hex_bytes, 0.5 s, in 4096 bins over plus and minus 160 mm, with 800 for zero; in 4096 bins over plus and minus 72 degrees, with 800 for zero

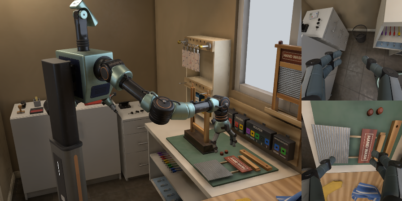R 346 670 1320, 12 99 -1, 89 -11 43, 86, tips 0 -49 146, 12 56 147, -12 53 147. L -289 690 2008, 35 79 50, 47 31 -82, 49, tips 0 33 145, 12 -33 146, -12 -33 146. Base. Camera 803, -1 30 95, 100 3 0

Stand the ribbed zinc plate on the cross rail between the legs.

8008047FA8008008006348007ED8008007BE7FD8007A87FD8027FF8058008008009CC800800800800800800800800800800800800
